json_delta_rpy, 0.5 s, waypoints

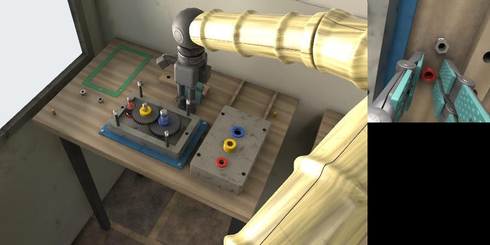R 746 -188 20, -1 0 -100, 97 -26 -1, 24. Camera 116 -295 707, 62 12 -77, 20 -98 0

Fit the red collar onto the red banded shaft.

{"arm": {"position": {"x": -0.1, "y": 0.0, "z": 4.6}, "grip": 0.00}}
